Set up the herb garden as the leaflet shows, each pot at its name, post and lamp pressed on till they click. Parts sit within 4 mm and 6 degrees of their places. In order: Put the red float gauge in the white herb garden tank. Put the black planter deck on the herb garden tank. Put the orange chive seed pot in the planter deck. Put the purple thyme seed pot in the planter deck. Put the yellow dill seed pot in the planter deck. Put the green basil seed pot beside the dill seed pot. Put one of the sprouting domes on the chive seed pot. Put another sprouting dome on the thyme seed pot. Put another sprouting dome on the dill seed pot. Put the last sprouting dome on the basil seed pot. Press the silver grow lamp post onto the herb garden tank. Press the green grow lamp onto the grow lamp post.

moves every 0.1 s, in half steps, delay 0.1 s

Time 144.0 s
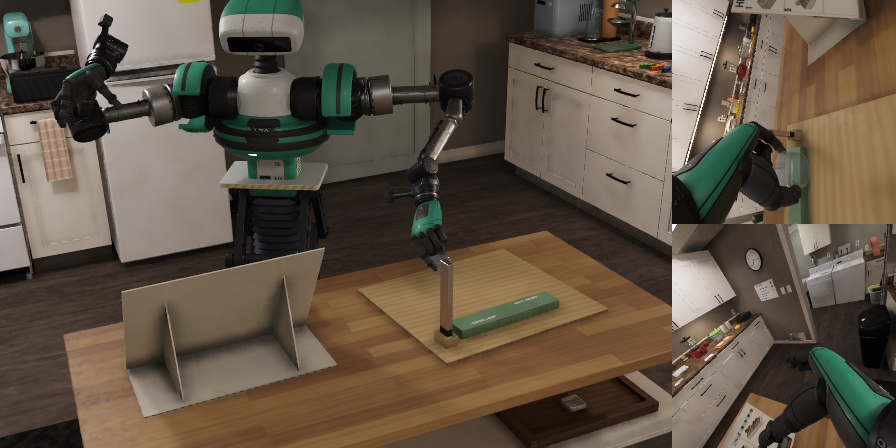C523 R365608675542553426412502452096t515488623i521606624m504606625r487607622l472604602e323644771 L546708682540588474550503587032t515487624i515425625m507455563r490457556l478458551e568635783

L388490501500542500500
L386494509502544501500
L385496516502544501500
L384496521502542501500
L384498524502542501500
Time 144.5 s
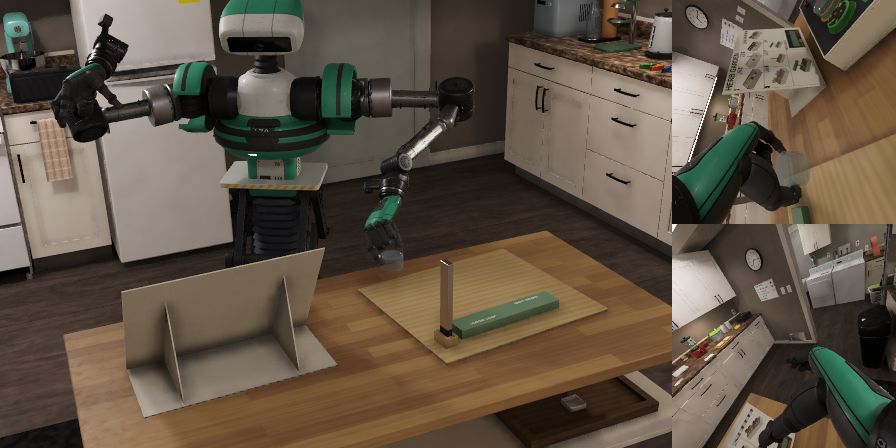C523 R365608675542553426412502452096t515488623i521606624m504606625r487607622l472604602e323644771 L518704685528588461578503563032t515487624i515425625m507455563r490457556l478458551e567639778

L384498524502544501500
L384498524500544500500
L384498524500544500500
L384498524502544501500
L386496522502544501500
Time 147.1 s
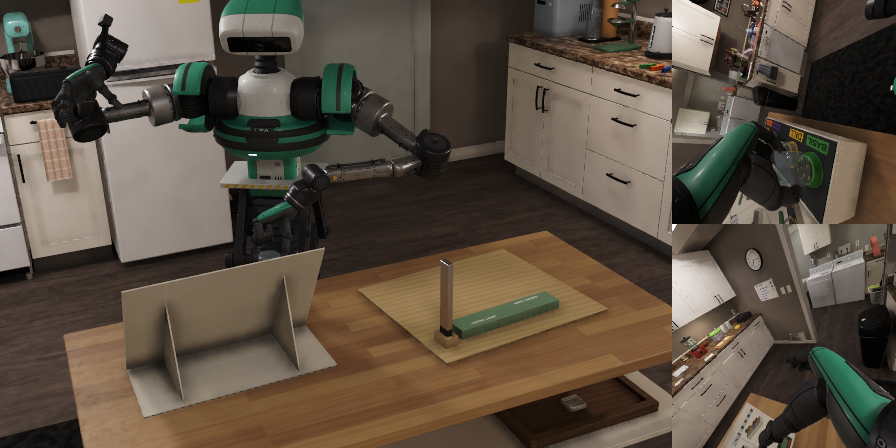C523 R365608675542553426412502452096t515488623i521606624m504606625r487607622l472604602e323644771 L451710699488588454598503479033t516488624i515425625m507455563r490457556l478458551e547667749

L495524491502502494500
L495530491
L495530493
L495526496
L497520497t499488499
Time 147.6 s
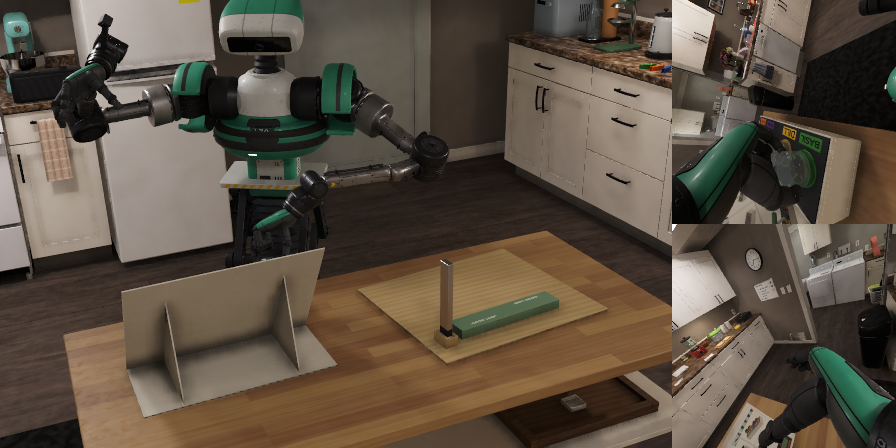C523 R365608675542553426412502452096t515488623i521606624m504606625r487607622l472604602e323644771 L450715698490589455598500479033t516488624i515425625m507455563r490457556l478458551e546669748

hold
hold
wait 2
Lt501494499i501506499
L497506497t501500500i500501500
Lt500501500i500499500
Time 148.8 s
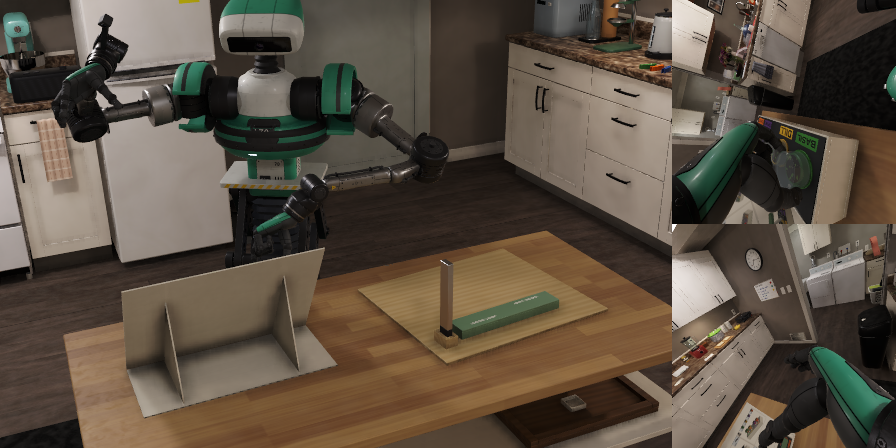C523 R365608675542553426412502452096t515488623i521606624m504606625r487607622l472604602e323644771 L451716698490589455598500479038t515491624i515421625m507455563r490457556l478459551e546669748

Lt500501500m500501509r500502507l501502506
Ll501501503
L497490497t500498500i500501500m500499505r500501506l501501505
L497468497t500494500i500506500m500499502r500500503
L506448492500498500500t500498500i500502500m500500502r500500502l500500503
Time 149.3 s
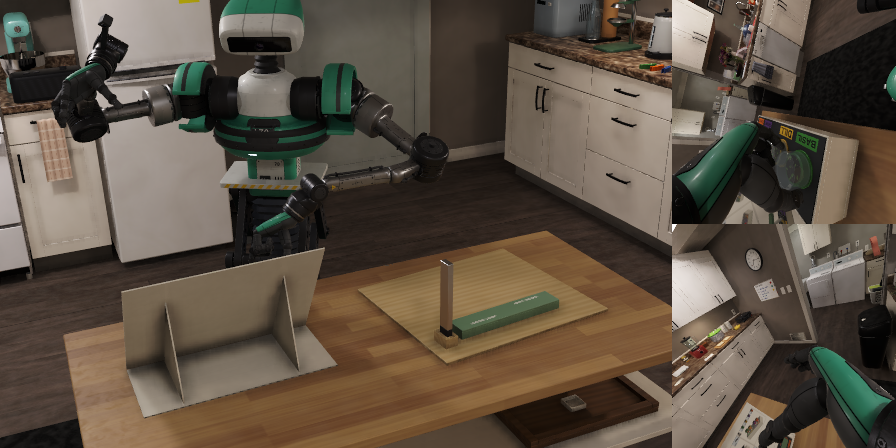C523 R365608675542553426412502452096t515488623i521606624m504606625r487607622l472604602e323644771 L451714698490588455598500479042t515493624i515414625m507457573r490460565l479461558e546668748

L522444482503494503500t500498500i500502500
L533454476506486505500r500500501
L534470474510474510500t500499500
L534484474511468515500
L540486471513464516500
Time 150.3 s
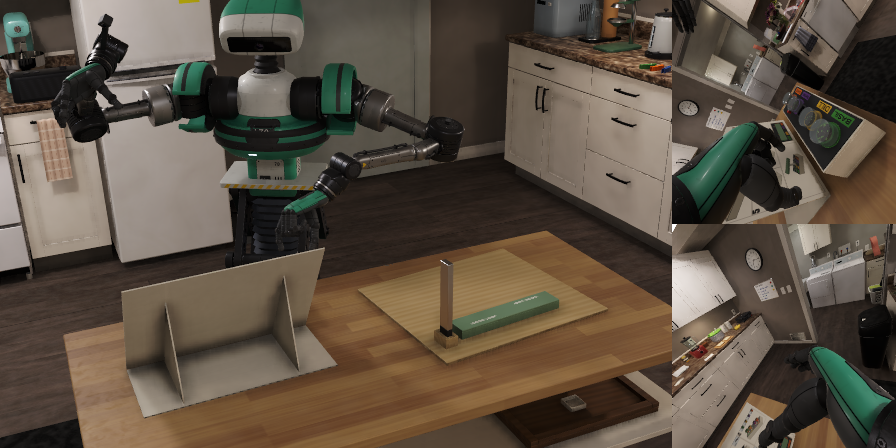C523 R365608675542553426412502452096t515488623i521606624m504606625r487607622l472604602e323644771 L472698686490593464595519523037t515489624i515417625m507457574r490460566l478461560e558657759

L552486465511466515500
L549484466511466515500
L549484466511466515500
L551486464513466516500
L552486465513464516500
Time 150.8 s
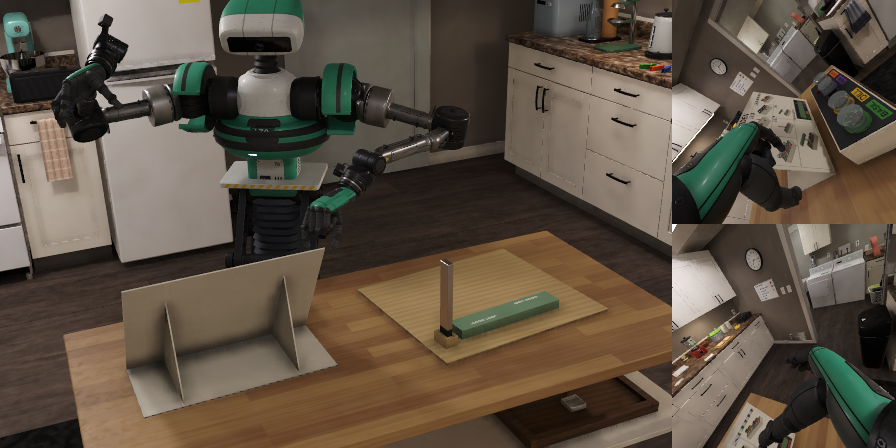C523 R365608675542553426412502452096t515488623i521606624m504606625r487607622l472604602e323644771 L487693678487594469580528553037t515489624i515417625m507457574r490460566l478461560e562651765

L549486466513464513500
L551488467513466513500
L549490466511466515500
L553492464511466515500
L552494465514466514500
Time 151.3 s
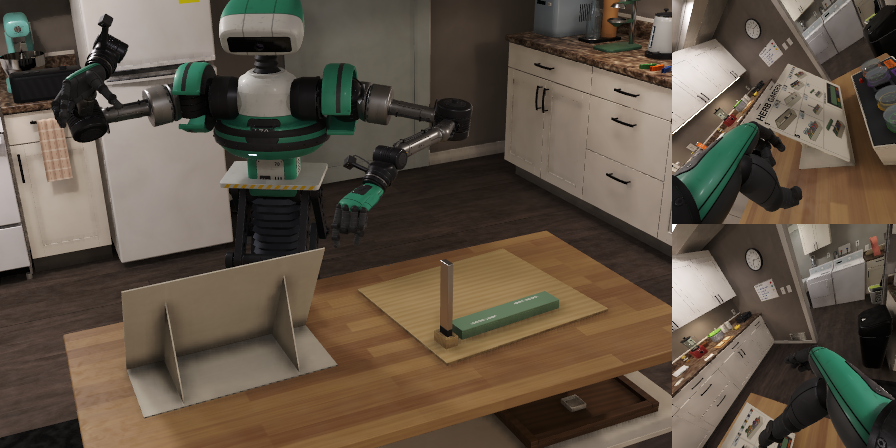C523 R365608675542553426412502452096t515488623i521606624m504606625r487607622l472604602e323644771 L502688670483595474555531578037t515489624i515417625m507457574r490460566l478461560e564647768

L553494464514466514500
L553494464511464515500
L553496464511464515500
L555496465511466515500
L553496464513466513500
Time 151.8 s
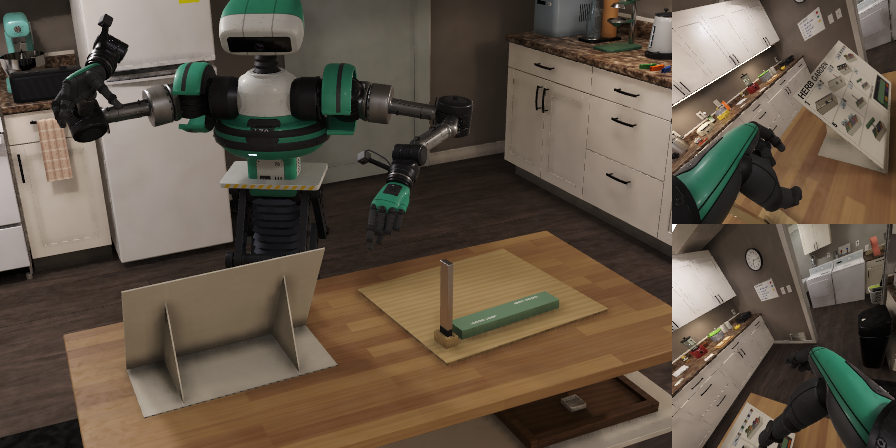C523 R365608675542553426412502452096t515488623i521606624m504606625r487607622l472604602e323644771 L518686662477595478524527593037t515489624i515417625m507457574r490460566l478461560e564647769

L555496465513466513500
L553498464511464515500
L555498465511464515500
L553496464511464515500
L555496465513466513500e503486505
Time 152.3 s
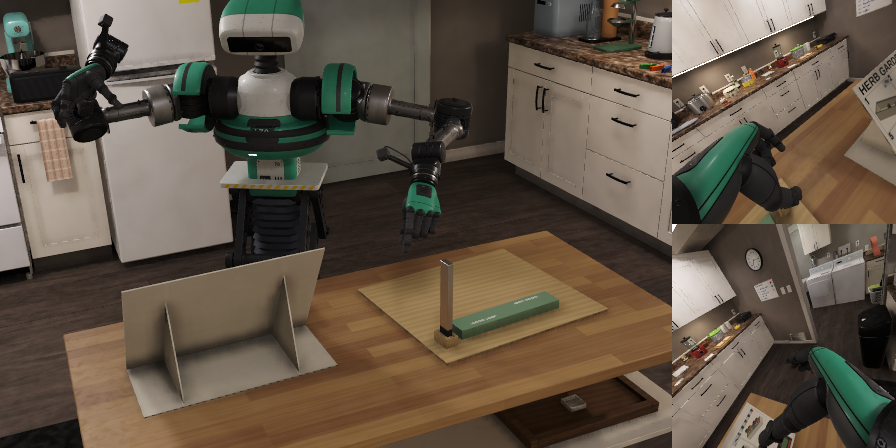C523 R365608675542553426412502452096t515488623i521606624m504606625r487607622l472604602e323644771 L533684654471593479490519598037t515489624i515417625m507457574r490460566l478461560e563648766

L552496465513466513500
L547496469511464515500
L537500474511464515500
L535502477511470512500
L536506475508482506500
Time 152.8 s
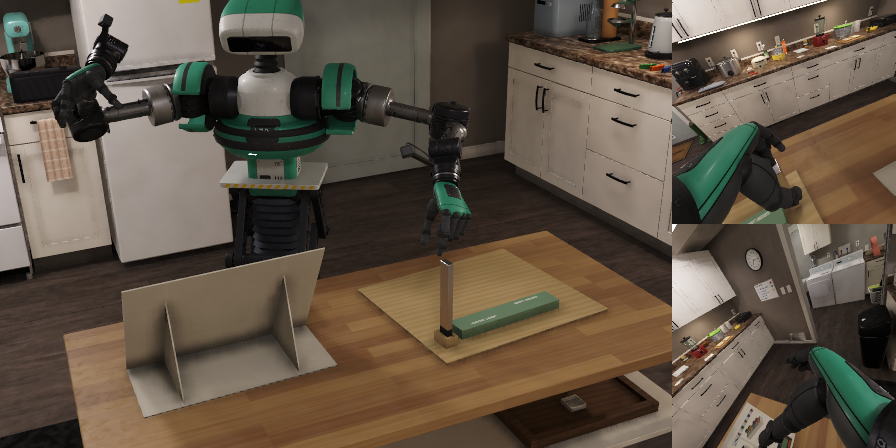C523 R365608675542553426412502452096t515488623i521606624m504606625r487607622l472604602e323644771 L546682647465591478459506591037t515489624i515417625m507457574r490460566l478461560e560649760

L528508479503492503500
L511506486
L499504494
hold
hold
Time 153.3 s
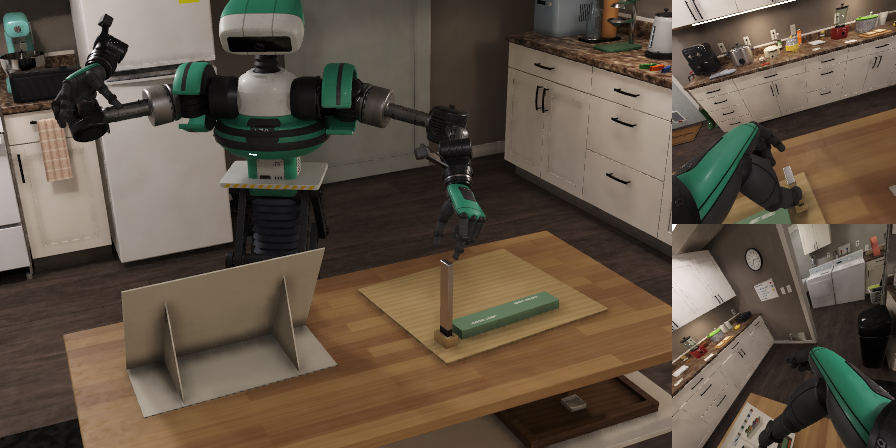C523 R365608675542553426412502452096t515488623i521606624m504606625r487607622l472604602e323644771 L552682644464591478454503589037t515489624i515417625m507457574r490460566l478461560e559650758

hold
L498520499502498501500t500498500i500503500
L500536500t500496500i500505500
L499548502504498501500t500496500i500505500
L497548500t500496500i500505500
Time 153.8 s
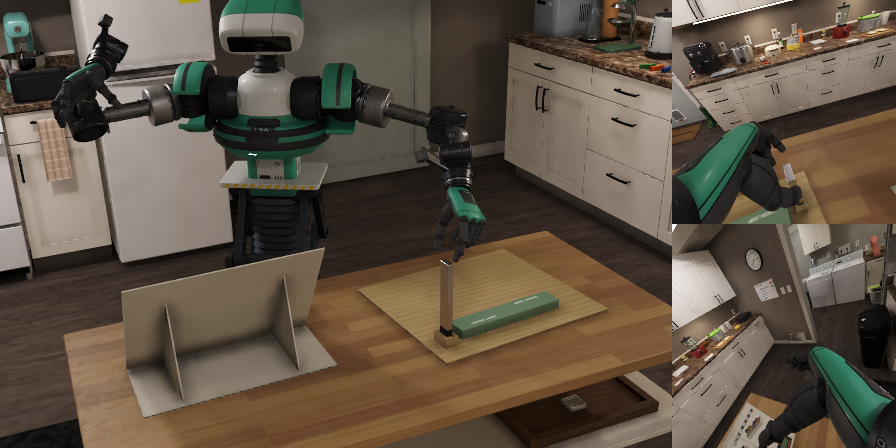C523 R365608675542553426412502452096t515488623i521606624m504606625r487607622l472604602e323644771 L552686644464590478453503588033t515487624i515421625m507457574r490460566l478461560e559651759

L494544498t500496500i500505500
L494538498500500500500t500496500i500505500
L493524499t500496500i500505500
Lt500496500i500505500
Lt500496500i500505500
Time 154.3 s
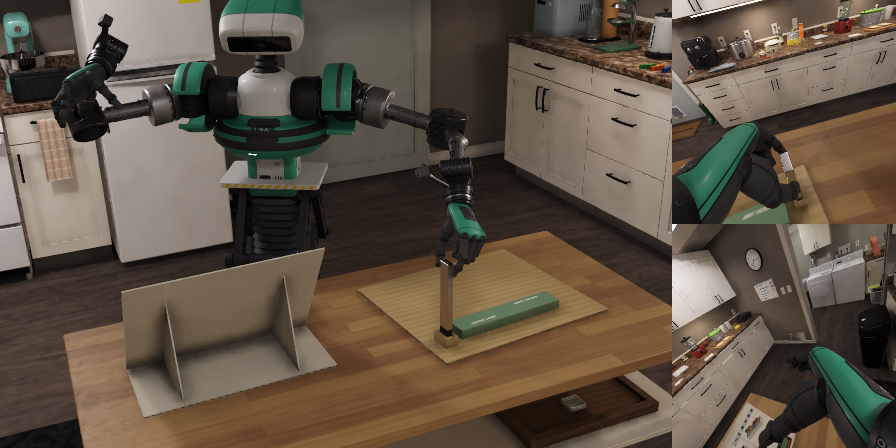C523 R365608675542553426412502452096t515488623i521606624m504606625r487607622l472604602e323644771 L552694645464591478452502588024t515481624i515428625m507457574r490460566l478461560e559652759

L494504498t500496500i500505500
Lt500496500i500505500
Lt500496500i500505500
Lt500495500i500505500
Lt501494499i501506498r500500499
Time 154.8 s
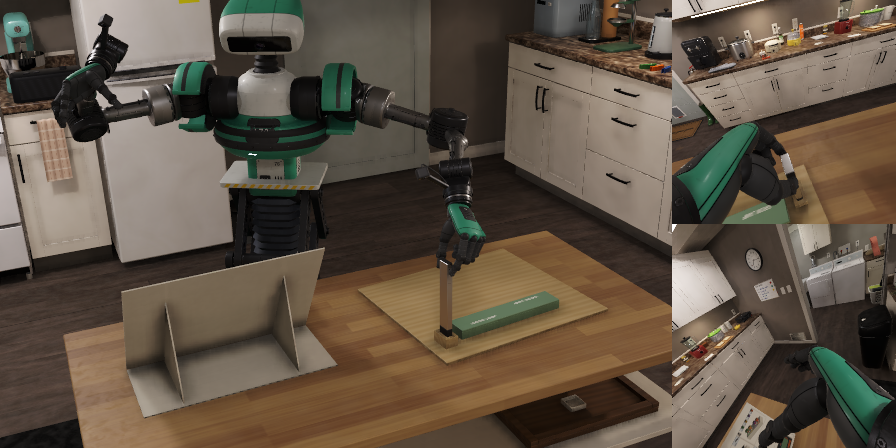C523 R365608675542553426412502452096t515488623i521606624m504606625r487607622l472604602e323644771 L552694645464591478452502588016t515476625i515434626m507457574r490460566l478461560e559652759

Lt502483495i503517494m500500497r500500497l501500498
Lt503472490i505527488
Lt503469489i505529488m500500497r500500497l501500497
Li505529487m500500497r500500497
Lm500500497r500500497l500500497
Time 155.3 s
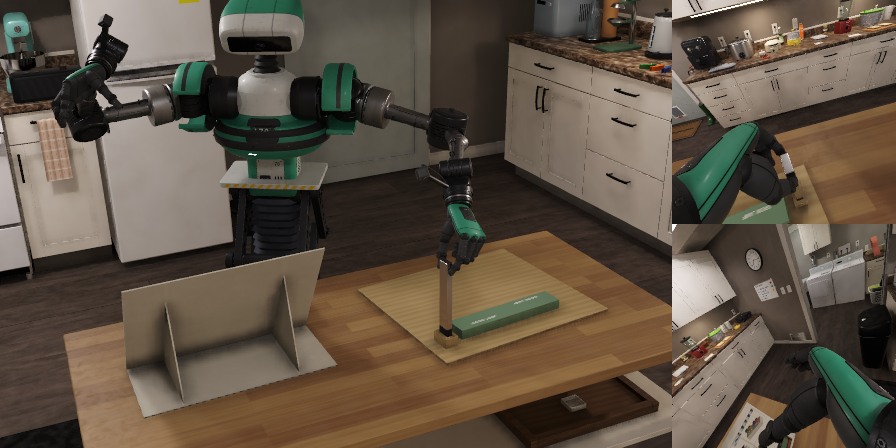C523 R365608675542553426412502452096t515488623i521606624m504606625r487607622l472604602e323644771 L552694645464591478452502588013t516475624i515436625m507457571r490460562l479461557e559652759

L494504498m500500497r500500497
Lm500500497r500500497l500500498
Lm500500497r500499497l500499498
hold
Lt502470489m500500497r500499498l500499498
hold
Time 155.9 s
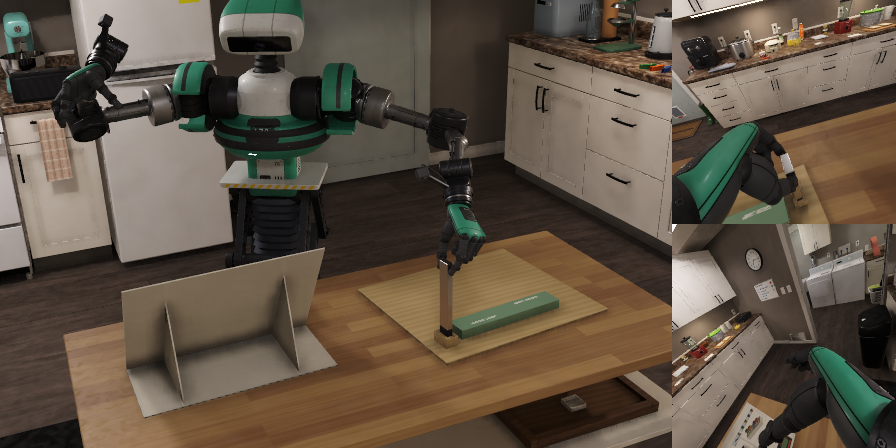C523 R365608675542553426412502452096t515488623i521606624m504606625r487607622l472604602e323644771 L552694645464591478452502588013t515474624i515436625m507456565r490459558l479460553e559652759

L493504499
Lm500499499r499499499l500499499
hold
L494504498
Lm500499499r500498499
hold
L494492498
L494472498
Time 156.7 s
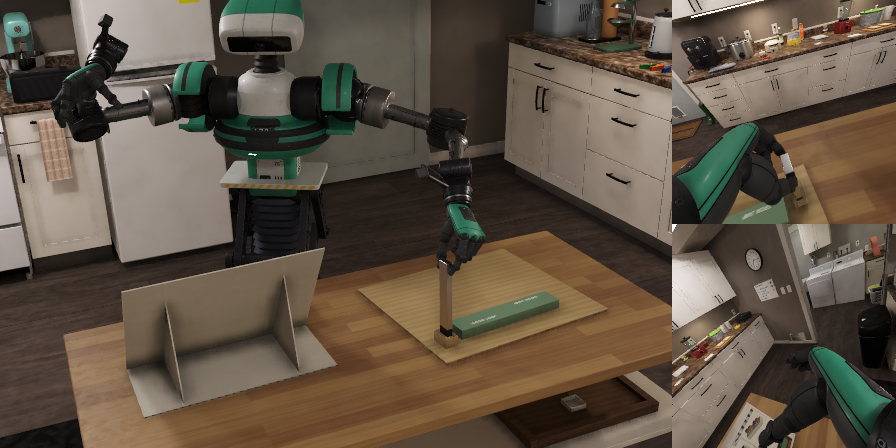C523 R365608675542553426412502452096t515488623i521606624m504606625r487607622l472604602e323644771 L552694645464591478452502588014t515474624i515436625m507455563r490457556l478458551e559652759

L493446496
L488426498
L471418504
L442424514
L414442522501504498500i505528488
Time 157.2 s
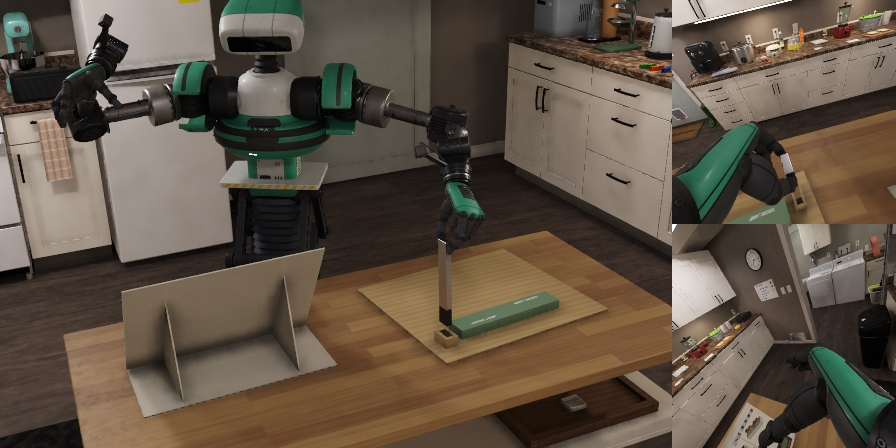C523 R365608675542553426412502452096t515488623i521606624m504606625r487607622l472604602e323644771 L549678646464591478452502588014t515474624i515436625m507455562r490457556l478458551e560649759

L396462528
L389478530
L386482531502504501500
L388484529e513484521
L388484529t506472490i502529488e512482517
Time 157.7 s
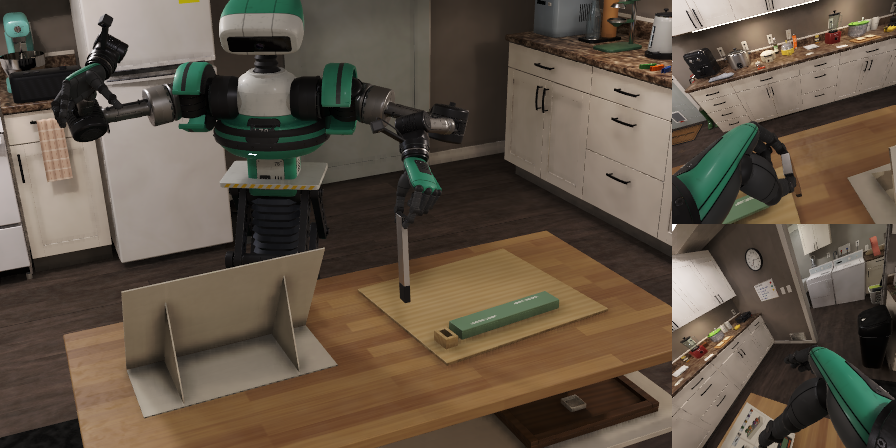C523 R365608675542553426412502452096t515488623i521606624m504606625r487607622l472604602e323644771 L524668654464591478454503589014t513474624i518436625m507455562r490457556l478458551e559648757

L388484529503504500500e508492512
L388482529e505496507
L388484529502504501500
L388484529
L388486529
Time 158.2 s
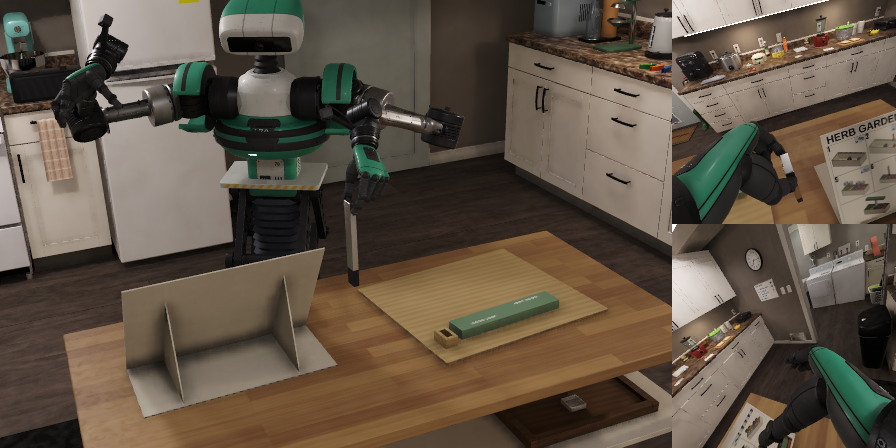C523 R365608675542553426412502452096t515488623i521606624m504606625r487607622l472604602e323644771 L496663663463591480456502590014t515474624i515436625m507455562r490457556l478458551e552650748

L388490529501504498500
L388494529
L388496529
L388496529502502501500e483498483
L386498531502504501500e478496482
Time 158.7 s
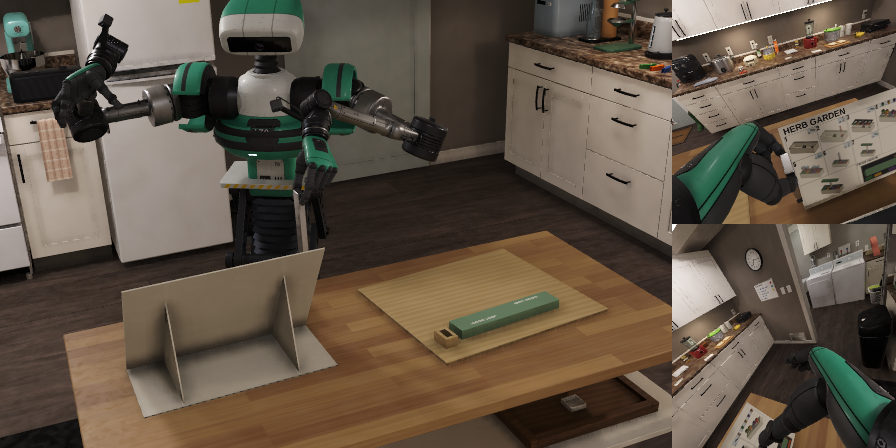C523 R365608675542553426412502452096t515488623i521606624m504606625r487607622l472604602e323644771 L468660671463591481458502591014t515474624i515436625m507455562r490457556l478458551e537652734

L386498531e474498481
L386498531
L388496529500502500500
L388496529499504502500
L390506529
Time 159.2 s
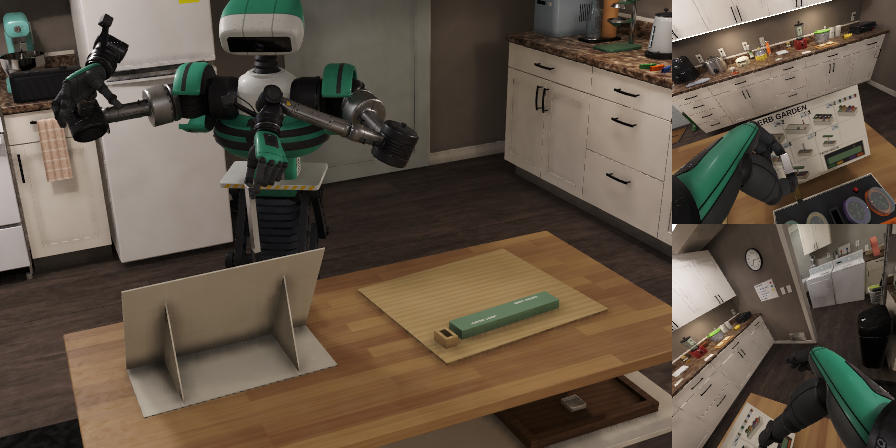C523 R365608675542553426412502452096t515488623i521606624m504606625r487607622l472604602e323644771 L441659680463591482460502592014t515474624i515436625m507455562r490457556l478458551e516651723

L400518526e468502492
L425536518502502501500
L458552507
L486550499
hold
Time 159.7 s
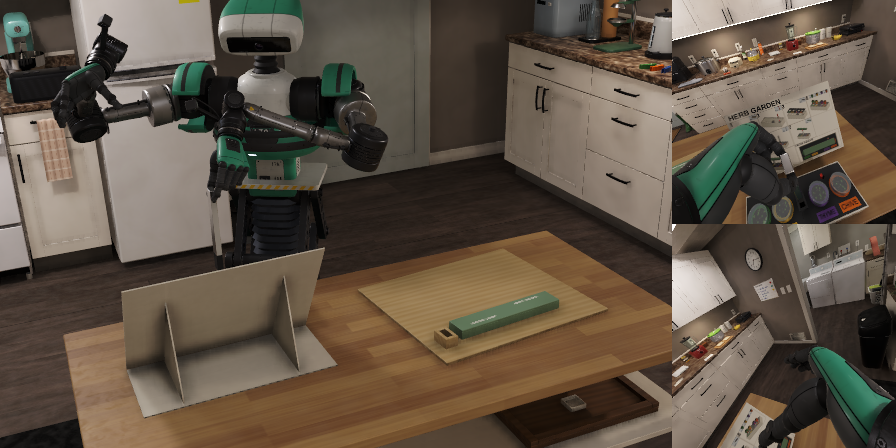C523 R365608675542553426412502452096t515488623i521606624m504606625r487607622l472604602e323644771 L423667686462591482461502592014t516474624i515436625m507455562r490457556l478458551e505654722

L498508496
L495502496
hold
hold
hold
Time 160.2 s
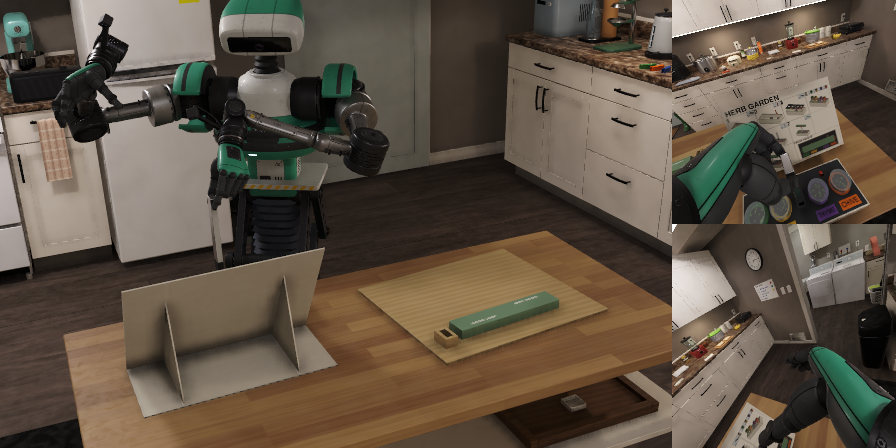C523 R365608675542553426412502452096t515488623i521606624m504606625r487607622l472604602e323644771 L423668686461591482462502592014t516474624i515436625m507455562r490457556l478458551e505654722

L498502493
hold
hold
hold
L494506495
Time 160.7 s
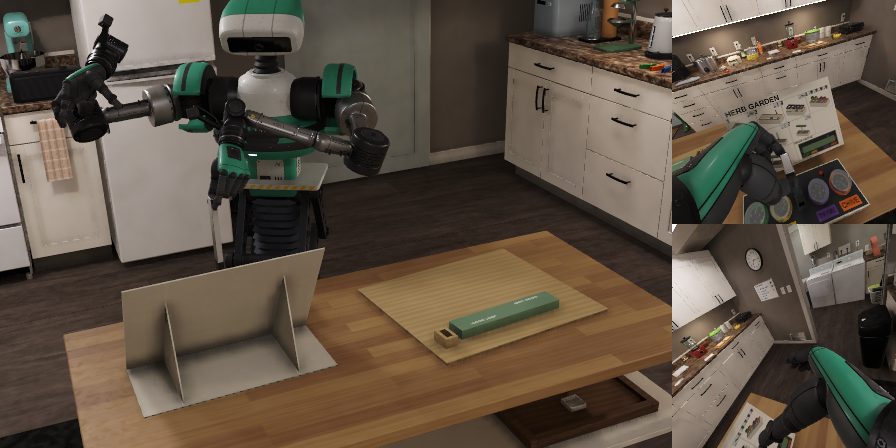C523 R365608675542553426412502452096t515488623i521606624m504606625r487607622l472604602e323644771 L423668686461591482462502592014t516474624i515436625m507455562r490457556l478458551e505654722

L494510495
L494514495503498500500
L495514496
L495514496
L495514496
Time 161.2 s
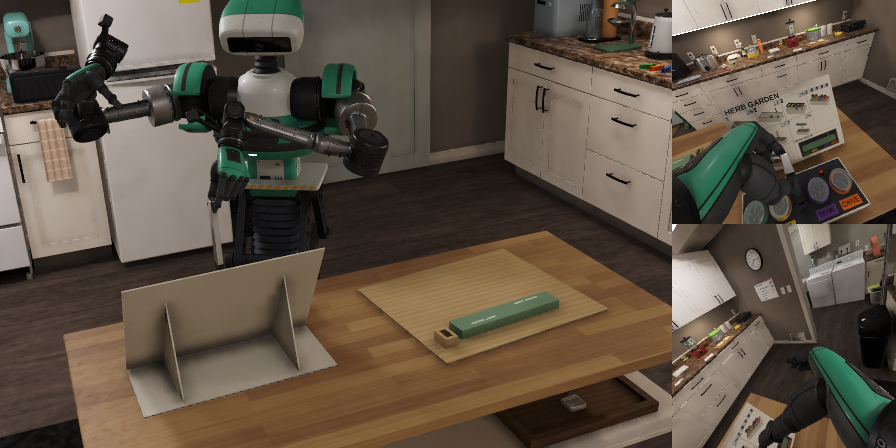C523 R365608675542553426412502452096t515488623i521606624m504606625r487607622l472604602e323644771 L423670686462591483461501592014t516474624i515436625m507455562r490457556l478458551e505655722

L497514495
L497514495
L494514495
L494514495
L494514495
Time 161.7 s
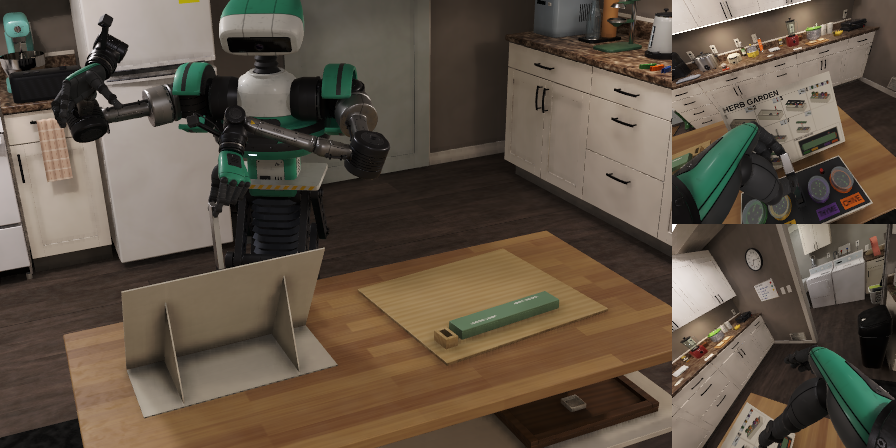C523 R365608675542553426412502452096t515488623i521606624m504606625r487607622l472604602e323644771 L423673686462591483461501592014t516474624i515436625m507455562r490457556l478458551e505657722

L495514496
L495514496
L497514495
L497514495
L495516496
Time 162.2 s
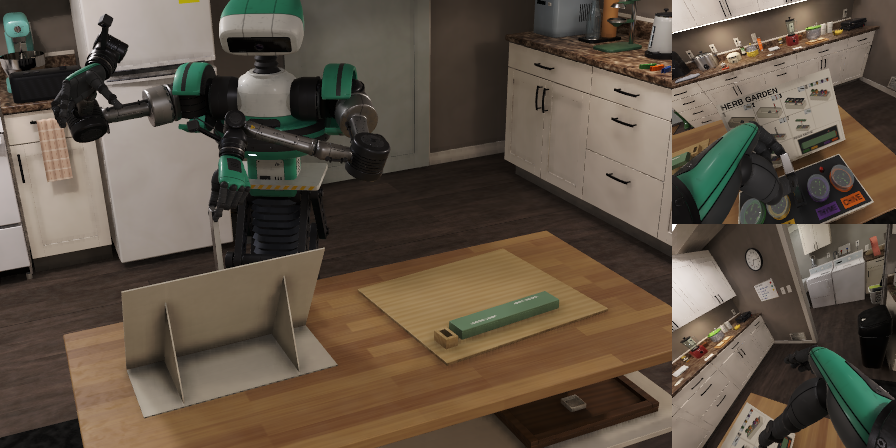C523 R365608675542553426412502452096t515488623i521606624m504606625r487607622l472604602e323644771 L423676685462591483461501592014t516474624i515436625m507455562r490457556l478458551e506658723

L495516496
L494514495
L494512495
L494514495
L495514496e552502512
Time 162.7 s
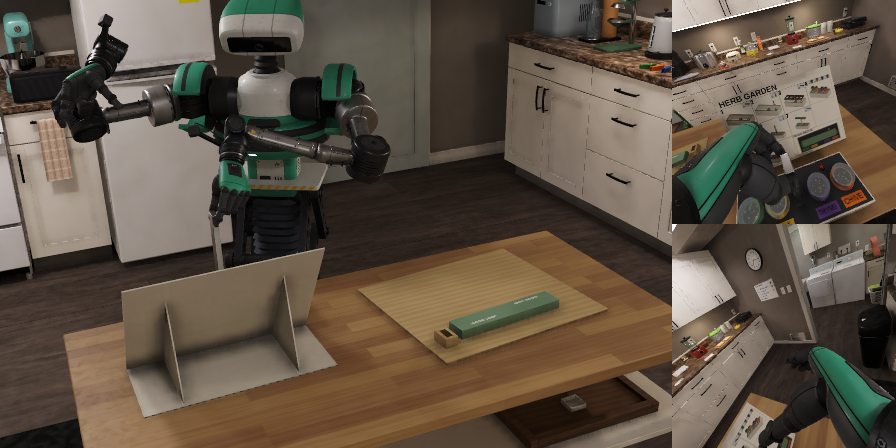C523 R365608675542553426412502452096t515488623i521606624m504606625r487607622l472604602e323644771 L423679686462591483461501592014t516474624i515436625m507455562r490457556l478458551e506660723

L497514495e551500511
L497514495
L497516495
L495514496
L495514496
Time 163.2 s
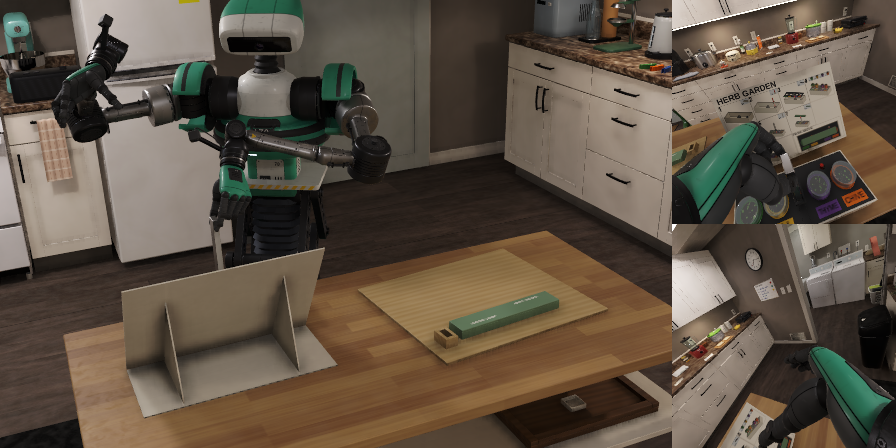C523 R365608675542553426412502452096t515488623i521606624m504606625r487607622l472604602e323644771 L423682685462591483461501592014t516474624i515436625m507455562r490457556l478458551e507660724

L495516496
L497516495t502471490
L497514495
L497514495
L494514495
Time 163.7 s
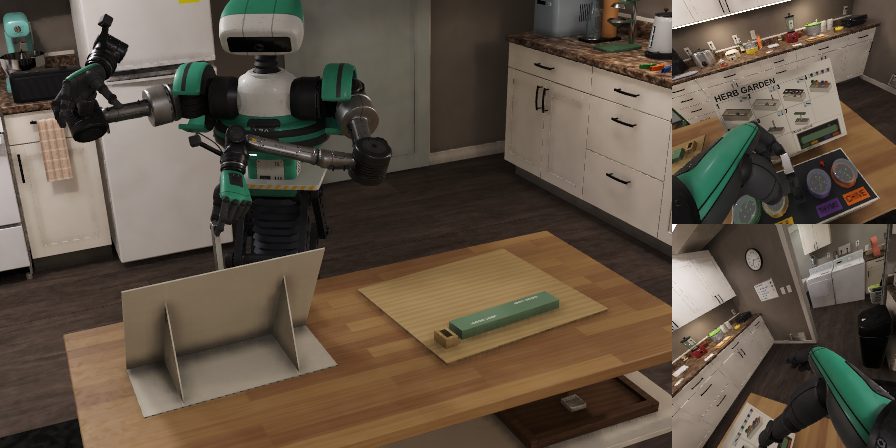C523 R365608675542553426412502452096t515488623i521606624m504606625r487607622l472604602e323644771 L423685686462591483461501592014t515474624i515436625m507455562r490457556l478458551e507662724

L494516495
L495514496
L495516496
L495512496
hold
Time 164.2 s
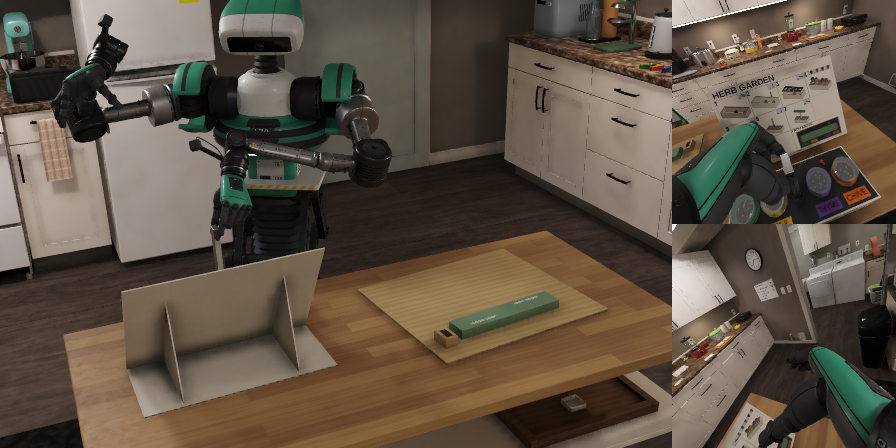C523 R365608675542553426412502452096t515488623i521606624m504606625r487607622l472604602e323644771 L423688686462591483461501592014t515474624i515436625m507455562r490457556l478458551e508663725

L497504495
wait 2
L495506496
L495512496
L495516496
L497516495
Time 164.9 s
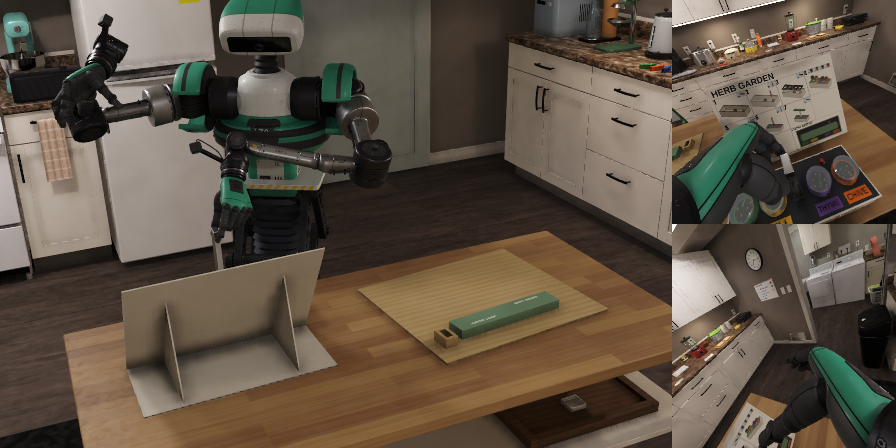C523 R365608675542553426412502452096t515488623i521606624m504606625r487607622l472604602e323644771 L423689686462591483461501592014t515474624i515436625m507455562r490457556l478458551e508664725

L497520495
L497524495
L494528495
L494530495
L494528495
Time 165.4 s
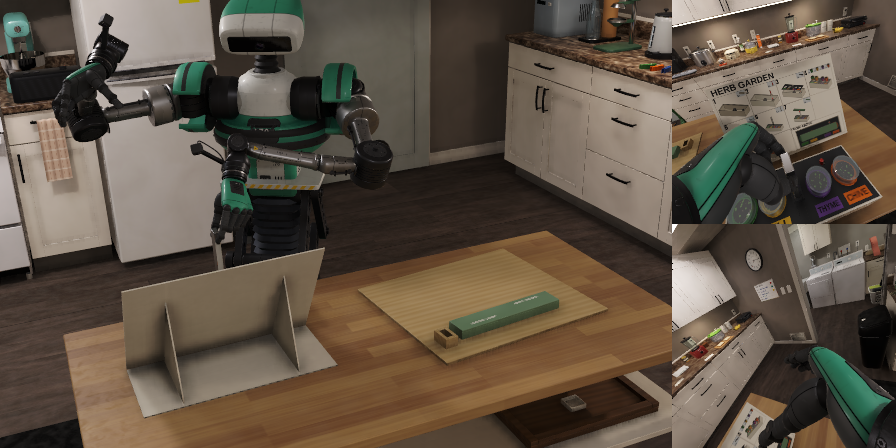C523 R365608676542552426412502452096t515488623i521606624m504606625r487607622l472604602e323644771 L423690686461590482461502592014t516474624i515436625m507455562r490457556l478458551e508664725

hold
L491520495
L491514495
L492506494
L492502494
